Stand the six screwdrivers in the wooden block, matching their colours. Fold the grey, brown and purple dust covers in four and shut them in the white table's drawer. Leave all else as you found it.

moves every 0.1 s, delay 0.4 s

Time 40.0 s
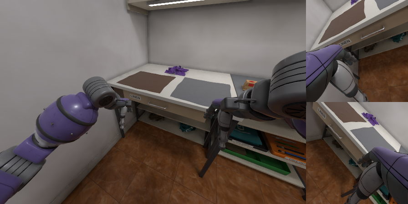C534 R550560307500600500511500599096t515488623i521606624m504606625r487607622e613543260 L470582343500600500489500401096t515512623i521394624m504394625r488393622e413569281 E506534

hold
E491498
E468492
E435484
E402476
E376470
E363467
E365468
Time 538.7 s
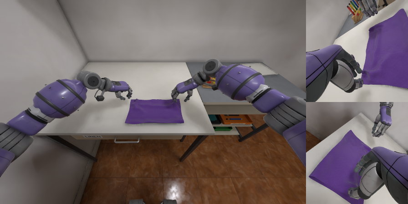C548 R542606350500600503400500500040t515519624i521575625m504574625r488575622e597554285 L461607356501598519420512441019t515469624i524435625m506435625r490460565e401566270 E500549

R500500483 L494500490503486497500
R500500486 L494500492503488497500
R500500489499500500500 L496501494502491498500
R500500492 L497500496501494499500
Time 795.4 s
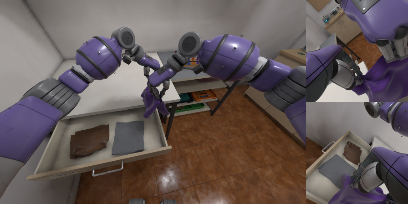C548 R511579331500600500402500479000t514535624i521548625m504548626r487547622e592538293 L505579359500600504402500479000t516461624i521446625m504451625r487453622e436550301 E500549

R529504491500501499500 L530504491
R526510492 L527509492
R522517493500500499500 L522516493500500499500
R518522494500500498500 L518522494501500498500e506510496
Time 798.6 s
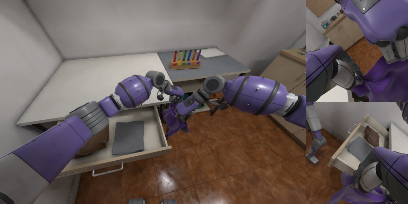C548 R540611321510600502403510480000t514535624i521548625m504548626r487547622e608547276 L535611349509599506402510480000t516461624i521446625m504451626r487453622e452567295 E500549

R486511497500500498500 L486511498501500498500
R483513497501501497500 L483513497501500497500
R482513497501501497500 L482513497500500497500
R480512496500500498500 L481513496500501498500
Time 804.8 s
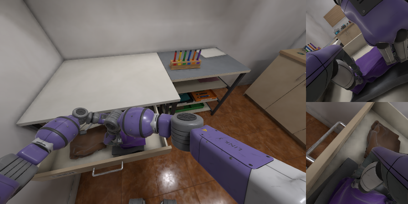C548 R453647304532595506407532481000t514536624i521549625m504549626r487547622e527573287 L447647331531594510407533481000t516461624i521445625m504451626r487453622e406581259 E500549

Rt501486501i500520500r501513499 Lt499517501i497484500m501485499r501487499
Rt500483501i500518499m500514500r501509499 Lt499519502i498486501m501486500r501491499
Rt500493500i500507499m500506500r500505499 Lt500508500i500495500m500493500r500495499
Rt500499500i500501500r500504500 Lt500501500r500496500
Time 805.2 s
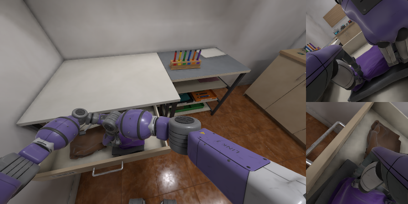C548 R452648304532595507407533482003t515538623i521555625m504558625r487560623e526573286 L446648331531594510407533482003t516461623i522442624m504443625r487441623e406581259 E500549

Ri500498501
Lr500499500
Rm500499500
hold
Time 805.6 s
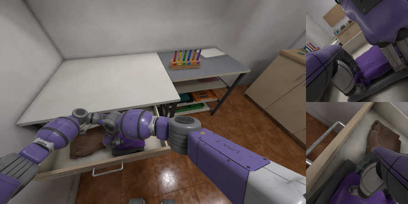C548 R452648304532595507407533482032t515523624i521571625m504570625r487569621e526573286 L446648331531594510407533482032t515477624i521430625m504430625r487431622e406581259 E500549

hold
R498490500 L499494500
R497479499499499501500 L498488499
R496470499499499502500 L497482499499500501500e487489496
R497466499499500502500 L496479499499500502500
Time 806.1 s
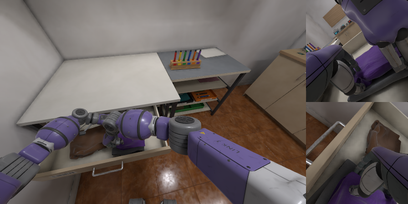C548 R452648304532595507407533482030t515524624i521569626m504569625r487570622e526573286 L446648331531594510407533482030t515476624i521430625m504430625r488430622e406581259 E500549

R506465500499503504500 L496476500
R517468501499505506500 L496477499500500501500
R525472502499507507500 L493479497499498502500
R529472503499508507500 L489481495499497502500
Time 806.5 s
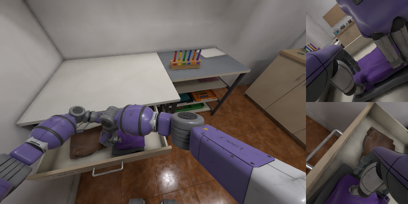C548 R451636303530595506407530481030t515524624i521569626m504569625r487570622e529570290 L445640331530595510407531481030t515476624i521430625m504430625r488430622e401577258 E500549

R529473502499508507500 L485485493499496502500
R529474502499508507500 L483487493498496502500
R529475502499508507500e541495499 L483487492498496502500
R530475502499508507500e541494497 L483487492499495502500
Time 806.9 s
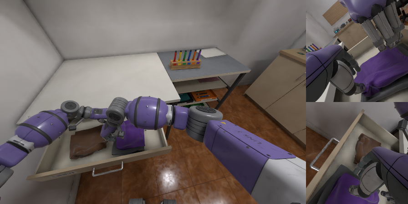C548 R460623304520598503402520490030t515524624i521569626m504569625r487570622e546569294 L442631330527596509406528479030t515476624i521430625m504430625r488430622e395572254 E500549

R531478503500508506500e540495494 L482487492499495502500
R533484503500507505500 L482487492498495502500
R536488503500507504500 L482487492498495502500
R538492504500506503500 L483487492498495502500
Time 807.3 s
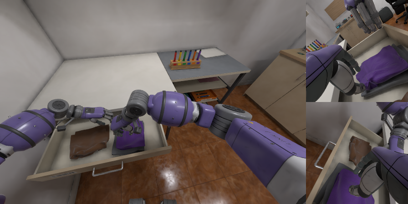C548 R472611305509600500400509503030t515524624i521569626m504569625r487570622e565568293 L434625326523597509407525472030t515476624i521430625m504430625r488430622e389566249 E500549

R538493504500506503500 L483488492498496502500
R538494504500506503500 L482488492499496502500
R538494504500506502500 L482487492499495502500
R539493504500506502500 L482487492498495503500
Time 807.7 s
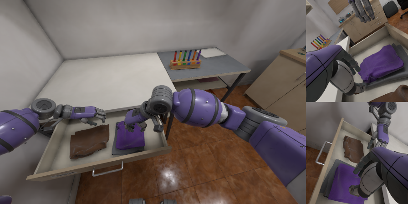C548 R488605306502600500401502513030t515524624i521569626m504569625r487570622e583566288 L426619323519598508409521464030t515476624i521430625m504430625r488430622e384558243 E500549

R537494504501505502500 L483488492498495503500
R538493505501506503500 L482487492498495502500
R538493504500506503500 L483487492498495502500
R538494504500506503500 L483487492498496502500
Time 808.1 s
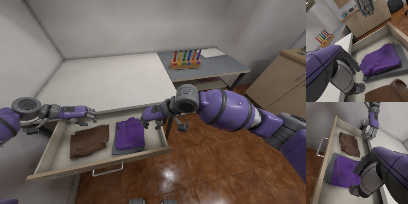C548 R504602308497600501403497522030t515524624i521569626m504569625r487570622e599562278 L418614319515599507411517457030t515476624i521430625m504430625r488430622e380549239 E500549

R534494504501505502500 L484489493499496502500
R529495503501504502500e519482479 L486491494499496502500
R521496502500503501500 L490493495
R514498502500502501500 L494495497499499501500
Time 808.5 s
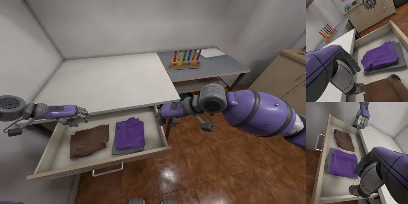C548 R521599310493600502405492531030t515524624i521569626m504569625r487570622e612556267 L410608316511599506414513450030t515476624i521430625m504430625r488430622e377538236 E500549

R508499502 L496498498
R503500501500501500500
R500500500
hold
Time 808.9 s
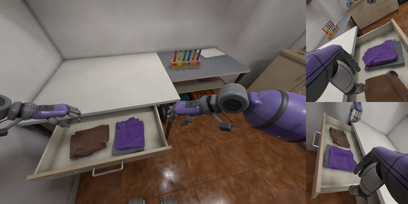C548 R530597311491599504407490535030t515524624i521569626m504569625r487570622e618550259 L406605314509599505416510447030t515476624i521430625m504430625r488430622e376529235 E500549

L501500501501500500500t500503500i500497500m500497500r500497500
L508502502503503500500t500509500i500492500m500491500r500491500
L516506504506506501500t500514500i500486500m500486500r500486500
L523509506509509501500t500514500i500487500m500487500r500487500
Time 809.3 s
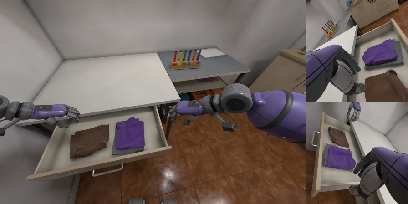C548 R531597311491599504407490536030t515524624i521569626m504569625r487570622e619550259 L405605313509600505416510447030t515476624i521430625m504430625r487430622e376529235 E500549

L528510507510511501500
L530511508511512502500
L530511508511512502500e505526506
L530511508511513501500e506525507
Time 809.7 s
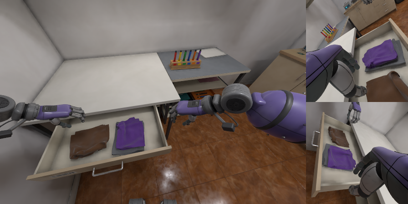C548 R531597311491599504407490536030t515524624i521569626m504569625r487570622e619550259 L412607315508599512412513455056t515488625i521417625m504417625r487417622e376533235 E500549

L530511508511513501500
L530512507511512501500
L531511508511512501500
L529511508511512502500
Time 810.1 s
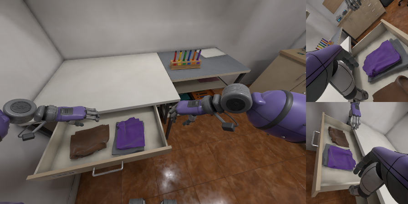C548 R531597311491599504407490536030t515524624i521569626m504569625r487570622e619550259 L425612320510596527405517475063t515492624i521414625m504414625r487414622e378545237 E500549

L529512508511512502500
L529512508511512501500
L529512509511512501500
L529514510509512501500
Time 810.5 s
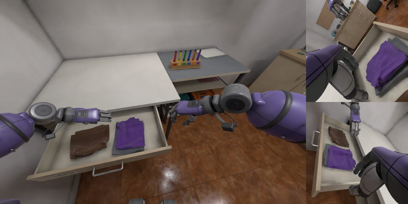C548 R531597311491599504407490536030t515524624i521569626m504569625r487570622e619550259 L438617324514590540401517496063t515493624i521414625m504414625r487414622e383557240 E500549

L528516513507511501500
L526521516504510500500
L523524519502509500500
L522524519500509500500
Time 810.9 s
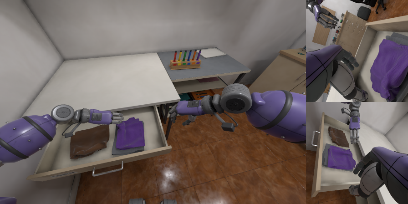C548 R531597311491599504407490536030t515524624i521569626m504569625r487570622e619550259 L451622328521584551402514517063t515493624i521414625m504414625r487414622e389568245 E500549

L522524519500509500500
L522525519500509501500
L521524519500508501500
L516523518500505500500
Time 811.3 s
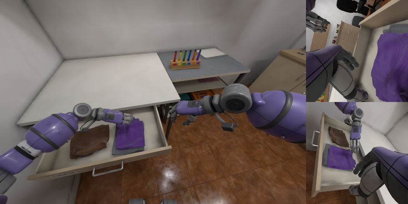C548 R531597311491599504407490536030t515524624i521569626m504569625r487570622e619550259 L462632336529582550406513532063t515493624i521414625m504414625r487414622e402578256 E500549

L509522515500503500500
L503518511
L501512508
L500506504
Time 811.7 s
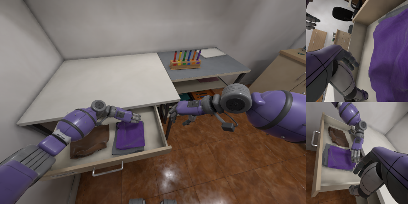C548 R531597311491599504407490536030t515524624i521569626m504569625r487570622e618550259 L471643344534582546411513543063t515493624i521414625m504414625r487414622e416583268 E500549

hold
hold
L500501500
L500502501
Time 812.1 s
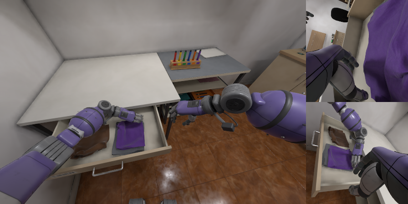C548 R531597311491599504407490536030t515524624i521569626m504569625r487570622e619550259 L472648347535582546411513544063t515493624i521414625m504414625r487414622e423584273 E500549

L500503501
L500503501
L500503501
L500503501
L499504501
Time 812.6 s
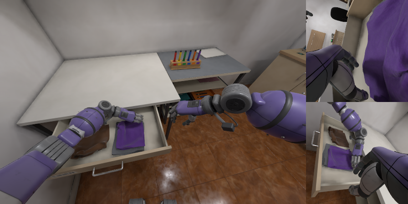C548 R531597311491599504407490536030t515524624i521569626m504569625r487570622e619550259 L472649348535582546411513544063t515493624i521414625m504414625r487414622e423584273 E500549

L500504501
L500504501
L500504500
L500503500
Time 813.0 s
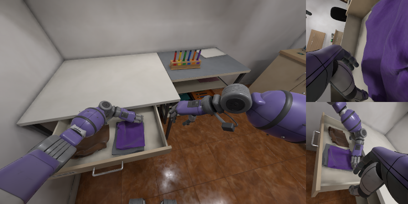C548 R531597311491599504407490536030t515524624i521569626m504569625r487570622e619550259 L472651348534582546411513544063t515493624i521414625m504414625r487414622e425584274 E500549

L500504500
L500504500
hold
hold
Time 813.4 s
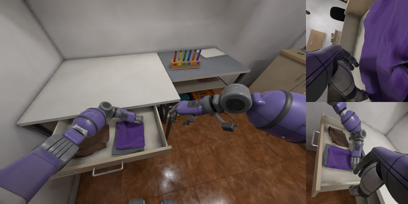C548 R531597311491599504407490536030t515524624i521569626m504569625r487570622e619550259 L472652348535582546411513544063t515493624i521414625m504414625r487414622e426584275 E500549

hold
L500501500500501501500
L500501500500501503500
L500501500501501503500
L500501500t501500500
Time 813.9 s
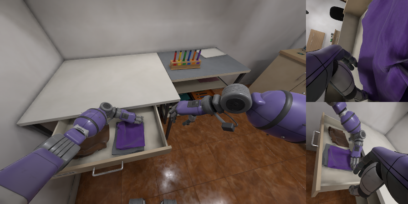C548 R531597311491599504407490536030t515524624i521569626m504569625r487570622e619550259 L472653348534582546411513543063t515492624i521414625m504414625r487414622e427584275 E500549

L500501500
L500502501i500500501
hold
hold
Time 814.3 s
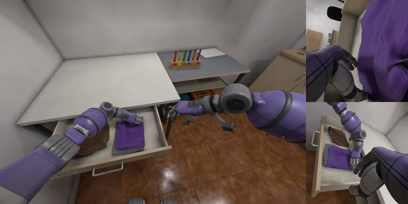C548 R531597311491599504407490536030t515524624i521569626m504569625r487570622e619550259 L472654348532582547411509545063t515492624i521414625m504414625r487414622e426584275 E500549

hold
Lt502501500
Lt501498500i500503500m500502500r500502500
L502501500499501499500t501491500r500505500
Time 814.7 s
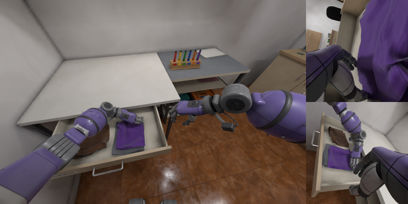C548 R531597311491599504407490536030t515524624i521569626m504569625r487570622e619550259 L472654348532582547411509545063t514492624i521414626m504414625r487414622e427584275 E500549

L503501500499502499500t502477498i500511499m500506499
L503501500500503499500t504462491i500520497m500511498r500504500
L503501500500504499500t504459486i500525495m500516497r500505500
L502501500499503500500t502475491i500520496m500514498r500510500
L502501500499503500500t501492497i500510498
L502501500500504499500t499510505i500499501m500500501r500504500
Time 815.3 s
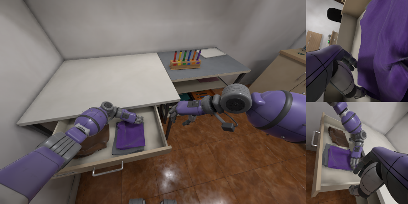C548 R531597311491599504407490536030t515524624i521569626m504569625r487570622e619550259 L473654348535582545412511547034t516471622i521424625m504420624r487419622e428583276 E500549

L503501500500505499500t498523508i500493502m500495502r500499500
L503501500499505499500t498529509i500487503m500491503r500496500
L503501500499504499500t498520505i501490503m500496502r500499500
L502501500499505500500t499510502i501492502m500498501
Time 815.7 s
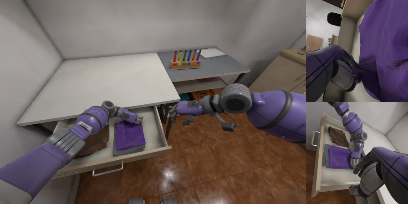C548 R531597311491599504407490536030t515524624i521569626m504569625r487570622e619550259 L474654348538582543415512552001t517452616i521438623m504434623r487428622e431582279 E500549

L502501500499505500500t500506501i501496501
hold
Lt501504500
L500502499500500500500t502504500i500498500
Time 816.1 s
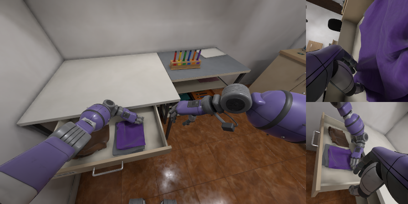C548 R531597311491599504407490536030t515524624i521569626m504569625r487570622e619550259 L475654348542582539419514558035t514476624i521427626m504427625r487426622e437579285 E500549

Li500499499
Lt503504500
L500500500
L500500501503500504500
L500500500506501509500t503505501i500498500m500497500r500498500
L499499498505497508500t502511500i500492500m500492500r500492500
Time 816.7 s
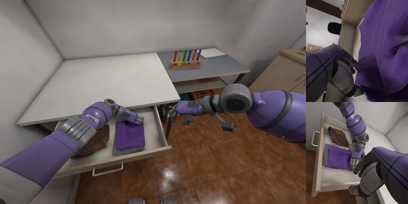C548 R531597311491599504407490536030t515524624i521569626m504569625r487570622e619550259 L476654348543582538421514559038t513479624i521425625m504427625r487426622e439577287 E500549

L498500498503492504500t500507500i500491500
L496500498502489501500t498503500
L496500498501488501500t498498500i501495500
L496500498500489501500t499504500i501491500m500494500r500494500
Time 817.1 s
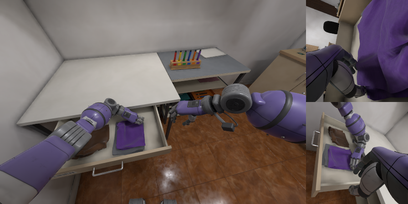C548 R531597311491599504407490536030t515524624i521569626m504569625r487570622e619550259 L476653348537583542420505560045t517484624i521423625m504425625r487425622e431581280 E500549

L495501499500490500500t500507500i501489500m500492500r500492500
L495501499500491499500i501490500
L495501499500491499500t500503500
L497501499500494500500
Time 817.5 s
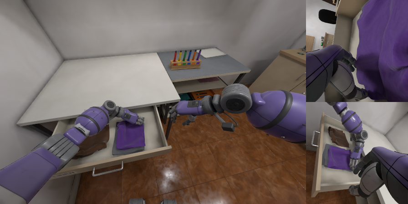C548 R531597311491599504407490536030t515524624i521569626m504569625r487570622e619550259 L474653348527583549412501547056t515488624i521415625m504419625r487418622e424584273 E500549

L499501499500497500500t500501500i500499500m500499500r500499500
L499502500500498497500i500501500
L498503500498498493500i500503500
L499503500498499494500i501504500
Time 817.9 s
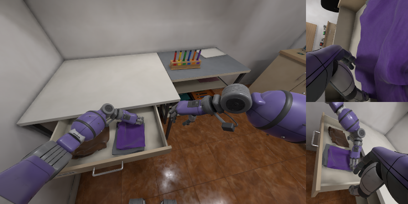C548 R531597311491599504407490536030t515524624i521569626m504569625r487570622e619550259 L471653347521583552406502534072t515495624i521405625m504411625r487411622e421586268 E500549

Lt500497500i500502500m500501500r500503500
L500502500500500499500t501492500i500504501m500503500r500505500
Lt502490500i500505501
Lt502493501i500504501r500503500
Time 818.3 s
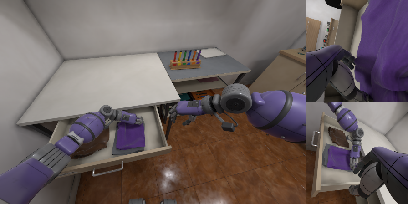C548 R531597311491599504407490536030t515524624i521569626m504569625r487570622e619550259 L471654347524583551405509531073t514496624i521406625m504410625r487410622e422587268 E500549

Lt502496500i500503500m500502500r500503500
Lm500502500r500503500
Lt502499500
L501502500i500502500m500502500r500502500
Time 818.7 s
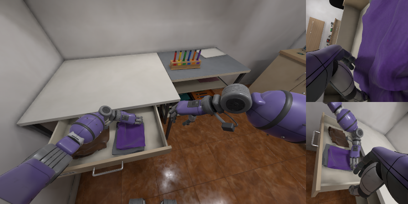C548 R531597311491599504407490536030t515524624i521569626m504569625r487570622e619550259 L471654347525582551405510531064t513490624i521410626m504413625r487414622e422587268 E500549

hold
L500503500
Lr500501500
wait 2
L500492499
L500483497
L496475493
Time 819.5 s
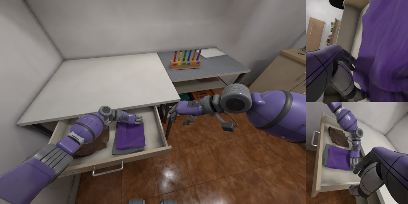C548 R531597311491599504407490536030t515524624i521569626m504569625r487570622e619550259 L471654347525582551405510531061t513490624i521411625m504416625r487419622e422587268 E500549

L491471487t500504500m500497500r500494500
L487469485t500507500i500498500m500494500r500491500
L489477487
L495489494
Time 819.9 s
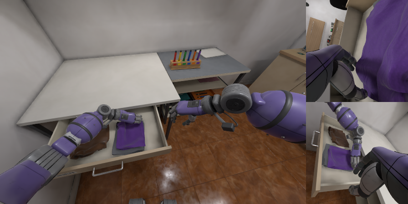C548 R531597311491599504407490536030t515524624i521569626m504569625r487570622e619550259 L470648345525582551405510531060t515489625i521413626m504416625r488419622e417586265 E500549

L499498498
hold
L500500500t500499500m500501500r500501500
L502501501498500501500t500495500i500504500m500505500r500504500
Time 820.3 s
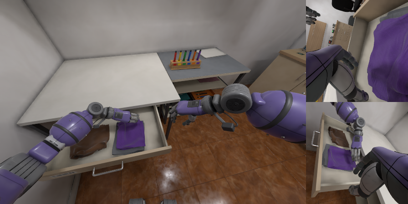C548 R531597311491599504407490536030t515524624i521569626m504569625r487570622e619550259 L466638341525582551405510531070t515495625i521411626m504410625r487410622e409583260 E500549

L504503502496499502500
L506505504493498503500t500499500i501500500m500501500r500503500
L507507505491498504500t501488500i500506500m500503500
L508507506490498504500t500501500i500500499m500501500
L508507505490498504500t500491500i500506500m500504500
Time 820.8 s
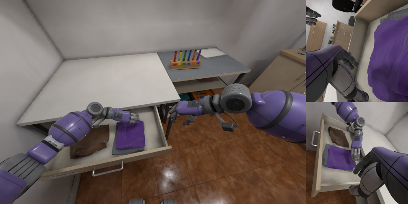C548 R531597311491599504407490536030t515524624i521569626m504569625r487570622e619550259 L467638341525583549405510531065t515493625i521413626m504413625r487412622e409583261 E500549

L508507505490498504500t499505500i500499500m500499500
L508508505490498505500m500499500
L508510505491498504500
L507512504493499503500
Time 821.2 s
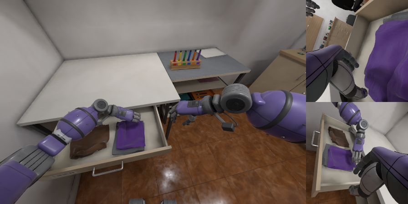C548 R531597311491599504407490536030t515524624i521569626m504569625r487570622e619550259 L469642342518591538404509526057t515488625i521416625m504416626r488414622e414582268 E500549

L505513503496499502500
L502513502
L501512501
L501509501
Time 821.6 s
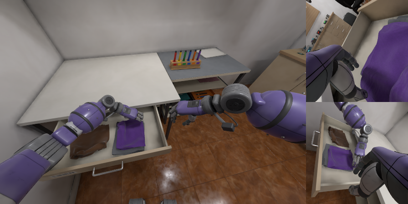C548 R531597311491599504407490536030t515524624i521569626m504569625r487570622e619550259 L473646344512596525403506523060t514491625i521416625m504415625r488414622e422581275 E500549

hold
L500501500
hold
hold
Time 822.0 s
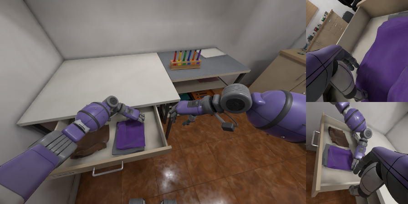C548 R531597311491599504407490536030t515524624i521569626m504569625r487570622e619550259 L474651345511597523403505522061t514491625i521416625m504415625r488414622e426582277 E500549

hold
L500502500
L500504500
L500505500
L500505500
L500504500
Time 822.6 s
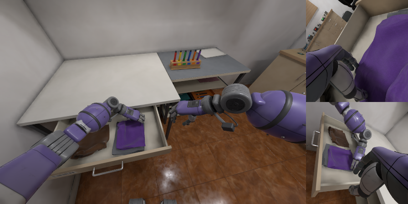C548 R531597311491599504407490536030t515524624i521569626m504569625r487570622e619550259 L474652345510597523403505522061t514491625i521416625m504415625r488414622e426582277 E500549

Lt501500500i500499500
hold
Lt501500499
hold
